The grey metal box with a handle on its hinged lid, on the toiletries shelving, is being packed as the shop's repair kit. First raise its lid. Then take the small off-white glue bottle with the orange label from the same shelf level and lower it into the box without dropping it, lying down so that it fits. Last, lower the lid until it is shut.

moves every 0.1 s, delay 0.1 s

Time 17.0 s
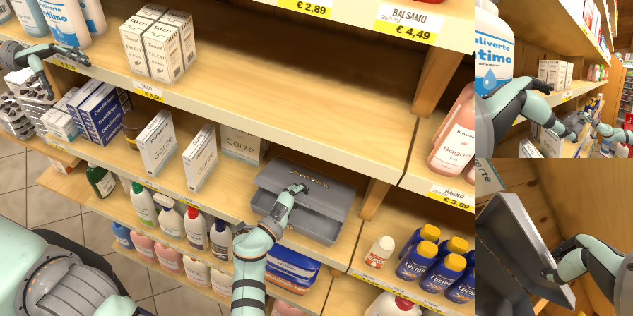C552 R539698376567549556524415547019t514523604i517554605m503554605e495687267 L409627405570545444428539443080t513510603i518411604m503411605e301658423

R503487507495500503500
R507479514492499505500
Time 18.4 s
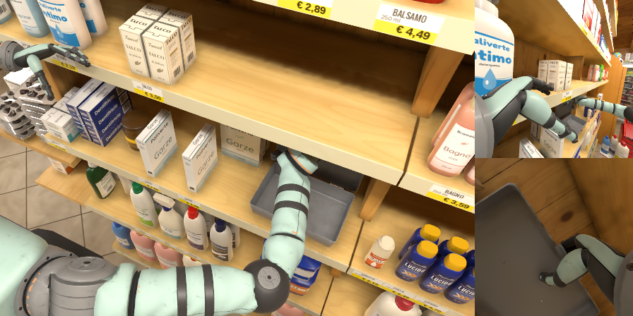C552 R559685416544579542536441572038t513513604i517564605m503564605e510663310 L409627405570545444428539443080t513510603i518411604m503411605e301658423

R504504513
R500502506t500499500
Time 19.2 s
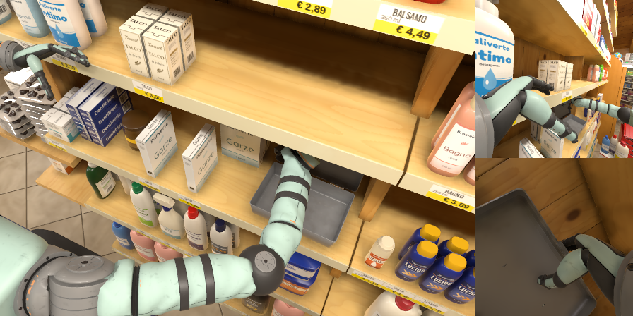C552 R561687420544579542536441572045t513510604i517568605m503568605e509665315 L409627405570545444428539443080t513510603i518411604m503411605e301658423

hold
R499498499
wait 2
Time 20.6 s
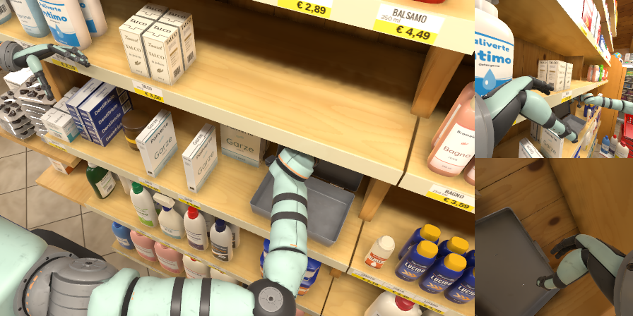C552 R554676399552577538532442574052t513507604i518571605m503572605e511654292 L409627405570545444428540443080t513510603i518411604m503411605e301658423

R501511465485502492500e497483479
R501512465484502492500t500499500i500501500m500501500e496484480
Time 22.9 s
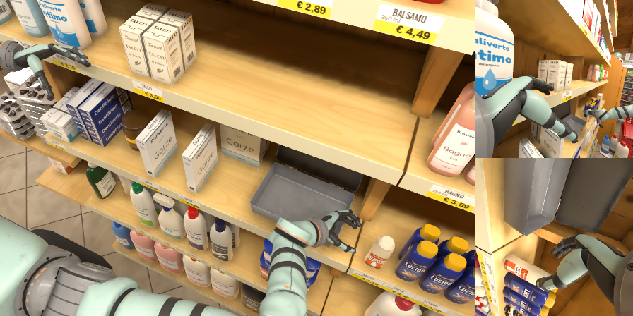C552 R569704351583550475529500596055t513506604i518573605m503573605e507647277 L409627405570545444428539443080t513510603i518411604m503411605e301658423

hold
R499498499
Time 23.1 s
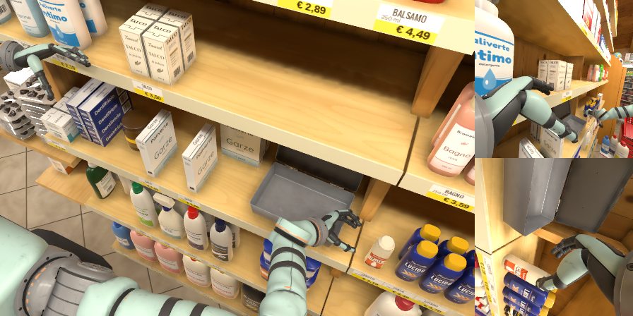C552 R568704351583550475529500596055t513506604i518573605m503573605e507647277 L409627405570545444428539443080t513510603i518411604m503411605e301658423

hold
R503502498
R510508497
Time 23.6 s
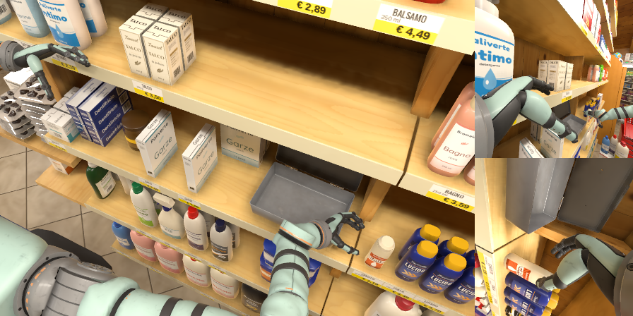C552 R572707351583550475529500596055t513506604i518573605m503573605e508648278 L409627405570545444428540443080t513510603i518411604m503411605e301658423

R524518494500499499500t500503500i500498500m500499500
R521514494t500509500i499494500m500497500
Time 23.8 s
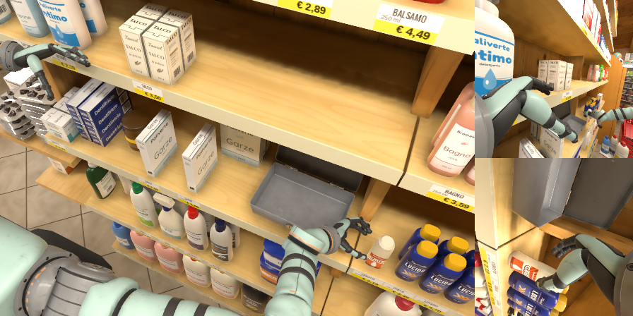C552 R578712349583550475529500596055t513506604i518573605m503573605e508652279 L409627405570545444428539443080t513510603i518411604m503411605e301658423

R516509494500500500500t500501500i500499500m500499500
R511505495t500507500i500495500m500497500
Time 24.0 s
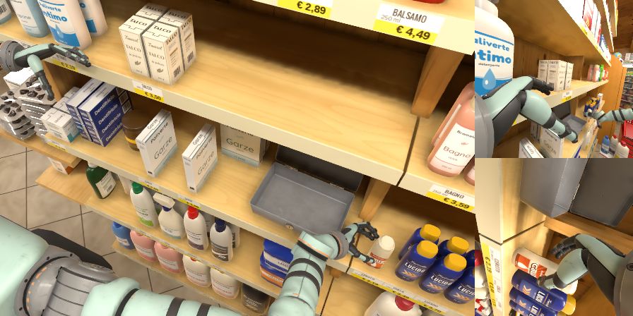C552 R582715348583550475529500596048t513510605i518569605m503571605e508655280 L409627405570545444428539443080t513510603i518411604m503411605e301658423

R506503497t500497500i500501500m500499500
Rt500498500
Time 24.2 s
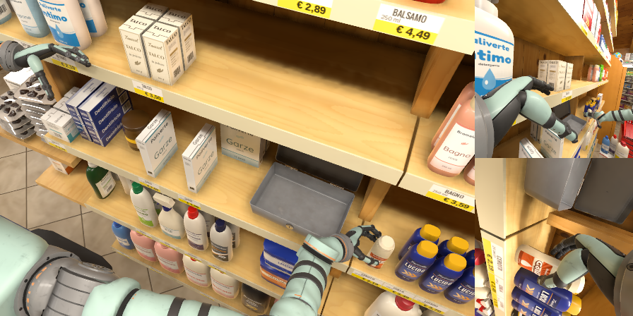C552 R585716347583550475529500596046t513511605i518568605m503571605e508657281 L409627405570545444428539443080t513510603i518411604m503411605e301658423

hold
Rt500503500i500497500m500497500
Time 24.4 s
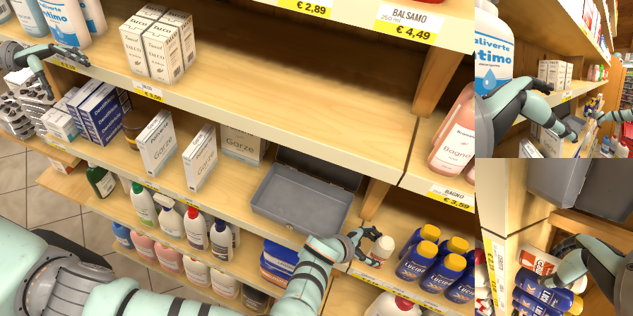C552 R585717347583550475529500596049t513509605i518570605m503570605e509657281 L409627405570545444428539443080t513510603i518411604m503411605e301658423

Rt500505500i500495500m500495500
Ri500495500
Rt500504500i500495500m500495500
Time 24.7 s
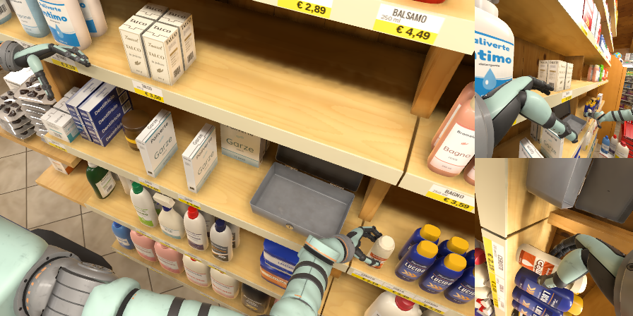C552 R585717347583550475529500596042t513512605i518566605m503567605e509657281 L409627405570545444428539443080t513510603i518411604m503411605e301658423

Rt500504500i500495500m500495500
Rt500504500i500495500
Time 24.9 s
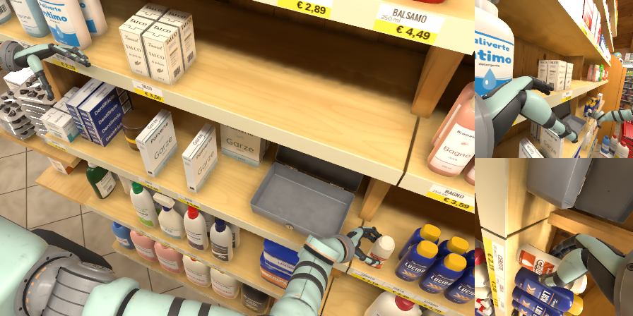C552 R585717347583550475529500596039t513514605i518564605m503565605e509657281 L409627405570545444428539443080t513510603i518411604m503411605e301658423

Rt500504500i500495500m500495500
Rt500504500i500495500m500496500
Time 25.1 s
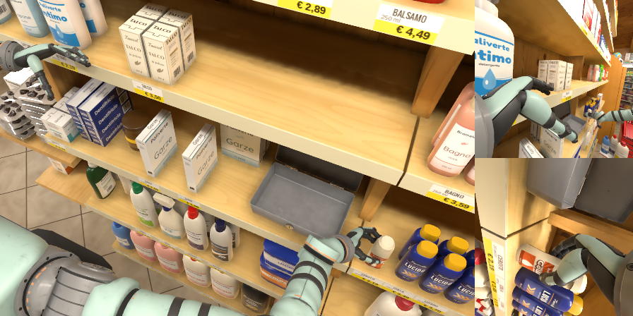C552 R585717347583550475529500596033t513516605i518561605m503562605e509657281 L409627405570545444428539443080t513510603i518411604m503411605e301658423

Rt500505500i500494500m500496500
R499498499t500502500i500497500m500496500
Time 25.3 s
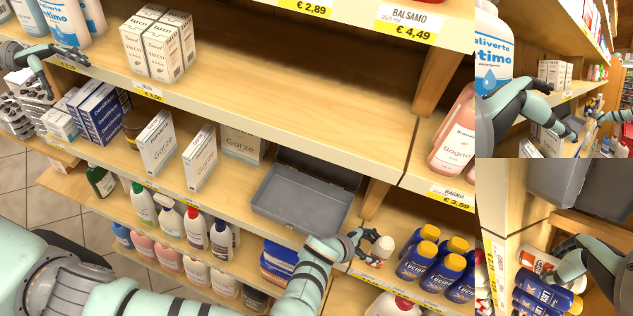C552 R585717347583550475529500596028t513518605i518559606m503559605e509657281 L409627405570545444428539443080t513510603i518411604m503411605e301658423

Rt500500499i500500499m500496501
Rm500495500
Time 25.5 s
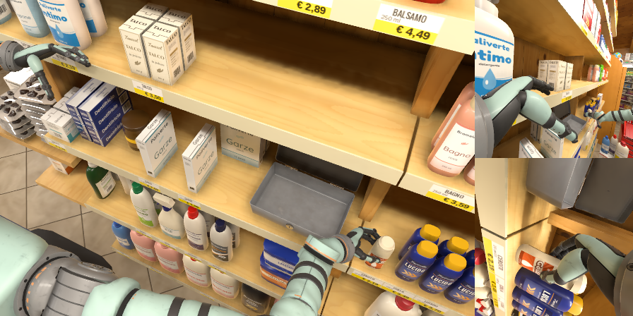C552 R585717347583550475529500596026t513518605i518557606m503557605e509657281 L409627405570545444428539443080t513510603i518411604m503411605e301658423

Rt500507499i500495499m500500499
Rt501516497i500490498m500498498
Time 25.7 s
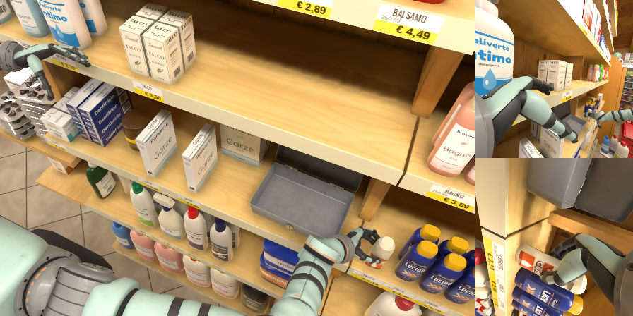C552 R585717347583550475529500596027t513517604i518558605m503556606e509657281 L409627405570545444428539443080t513510603i518411604m503411605e301658423

Rt502523495i499486497m500496498
Rt502522494i499485496m500494498
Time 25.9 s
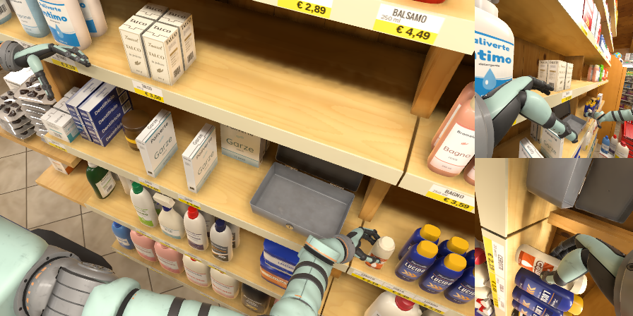C552 R585717347583550475529500596024t513520604i518556605m503556605e508657281 L409627405570545444428539443080t513510603i518411604m503411605e301658423

R498497500
R497491499i500485495m501493498
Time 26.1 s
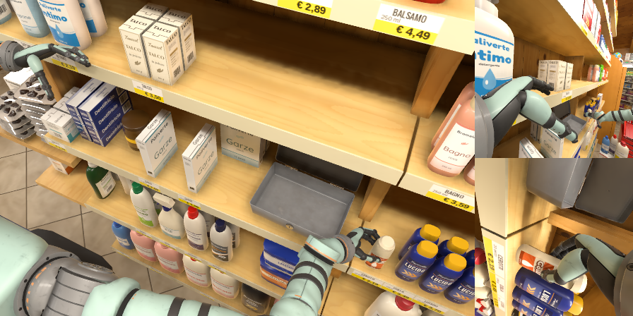C552 R585717347583550475529500596023t513521605i517556606m503556605e508657281 L409627405570545444428539443080t513510603i518411604m503411605e301658423

R496484499
R495478498
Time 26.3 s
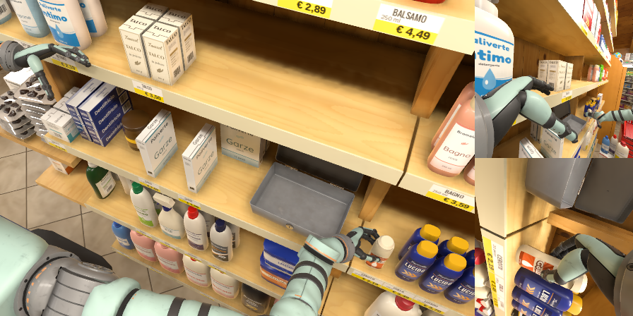C552 R585716347583550475529500596023t513521605i518556606m503556605e508656281 L409627405570545444428539443080t513510603i518411604m503411605e301658423

R493474498
R493476498
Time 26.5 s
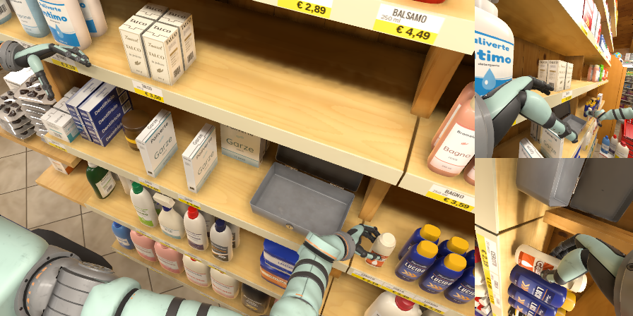C552 R584711347583550475529500596023t513520605i518556605m504556605e508653279 L409627405570545444428539443080t513510603i518411604m503411605e301658423

R495482498
R497489498
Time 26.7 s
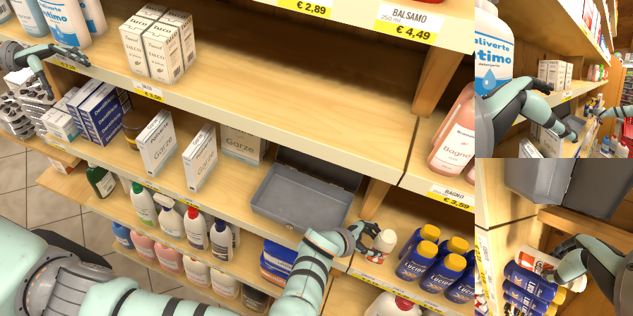C552 R583706347583550475529500596023t513520605i518556605m504556605e508649278 L409627405570545444428540443080t513510603i518411604m503411605e301658423

hold
hold
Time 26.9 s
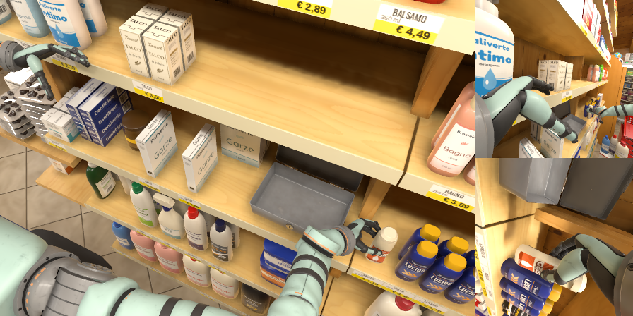C552 R582704346583550475529500596023t513520605i518556605m504556605e507648278 L409627405570545444428540443080t513510603i518411604m503411605e301658423

hold
R497495501502501502500
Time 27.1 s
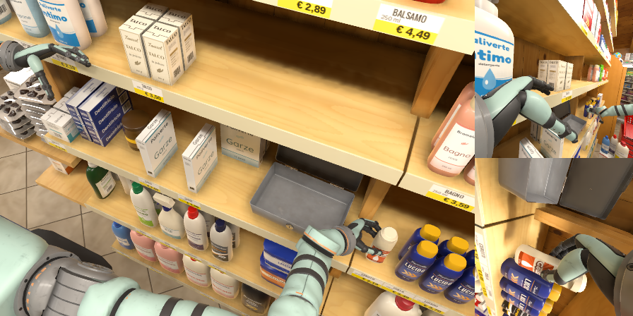C552 R583704346583550475529500596023t513520605i518556605m504556605e507647277 L409627405570545444428539443080t513510603i518411604m503411605e301658423

R495492502505502505500
R492488503507503509500
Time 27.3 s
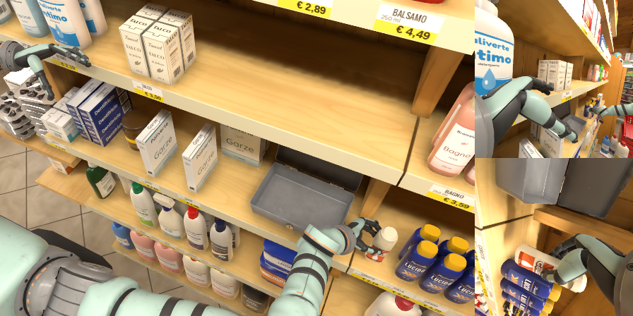C552 R582704347581553475530499595023t513520605i518556605m504556605e507647277 L409627405570545444428539443080t513510603i518411604m503411605e301658423

R490485505509505512500
R489484505511506513500
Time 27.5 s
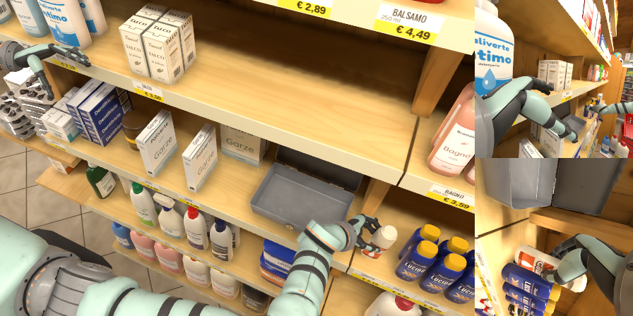C552 R580701348576560477533495594023t513520605i518555605m504556605e507645277 L409627405570545444428539443080t513510603i518411604m503411605e301658423

R488485506511506513500
R487488507511506513500
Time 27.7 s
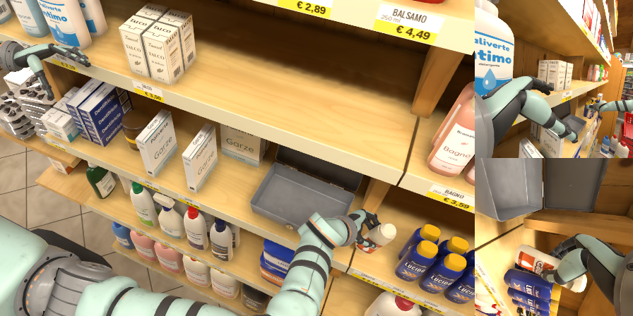C552 R578699349569570479538491592023t513520605i518555605m504556605e507642277 L409627405570545444428539443080t513510603i518411604m503411605e301658423

R486492509511505513500
R484495509511505513500
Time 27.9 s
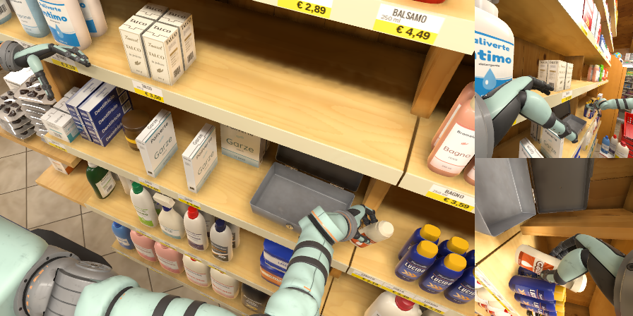C552 R575697351560578482543487589023t513520605i518555605m504556605e506640277 L409627405570545444428539443080t513510603i518411604m503411605e301658423

R483496510511506514500t503521493
R482496510511506514500
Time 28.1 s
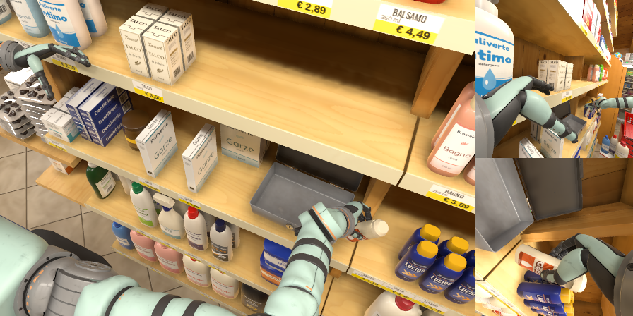C552 R571697354551585487548484586023t513520605i518555605m504556605e506640277 L409627405570545444428539443080t513510603i518411604m503411605e301658423

R482496510512505513500
R482497510512505513500
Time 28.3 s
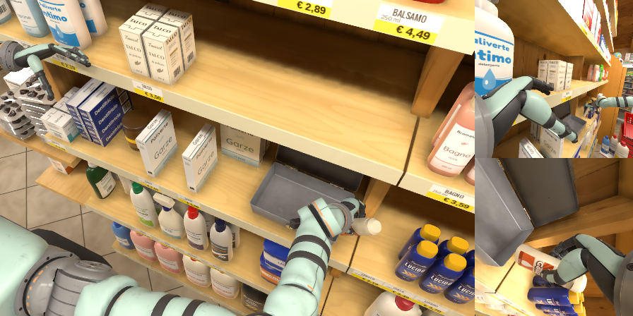C552 R567697356541591493554482582023t513520604i518556605m504556605e506639277 L409627405570545444428539443080t513510603i518411604m503411605e301658423

R482498510511506514500
R483498511511506514500
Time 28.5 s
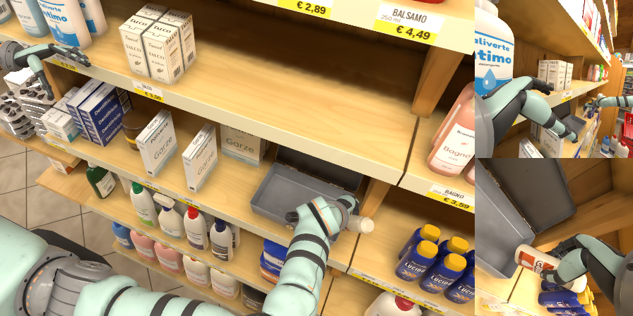C552 R562697360529596501561481577023t513520604i518556605m504556605e506638276 L409627405570545444428539443080t513510603i518411604m503411605e301658423

R483499512511505513500
R483502516511505513500
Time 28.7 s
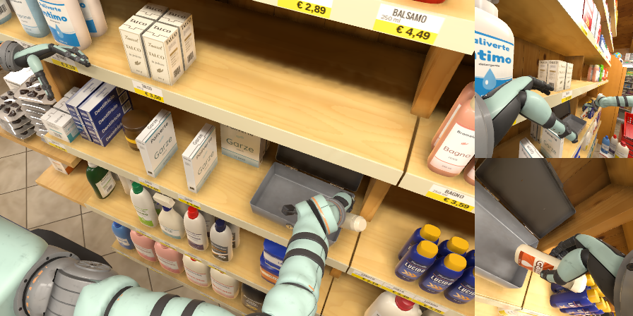C552 R559697363519598508566481573023t513520604i518556605m504556605e506639277 L409627405570545444428539443080t513510603i518411604m503411605e301658423

R483506521511506514500
R483508525511506514500e506513513
